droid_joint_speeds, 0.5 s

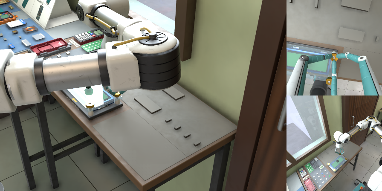R joints 104 31 -96 123 93 -85 -164, 490 -18 65, 0 0 -100, -24 -97 0, 14, tips 0 -13 198, 12 8 198, -12 7 198. Torso joints 265. Base. Camera 42 -926 782, 42 69 -59, 86 -51 1

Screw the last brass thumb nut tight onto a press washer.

[0.01, 0.00, -0.04, 0.00, -0.02, 0.03, 1.69, 1.00, 0.000, 0.011, -0.005, -0.014, -0.007, -0.006, 0.014, -0.009, -0.007, 0.000, 0.000, 0.000, 0.000]
